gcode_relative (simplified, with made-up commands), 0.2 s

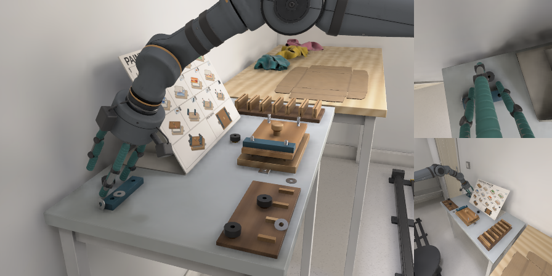R 861 107 32, 51 -1 -86, 41 -87 26, 70. Base. Camera 386 721 416, 34 -86 -37, -93 -36 -2

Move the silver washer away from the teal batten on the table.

G91 G1 X-1.5 Y0.1 Z-2.0
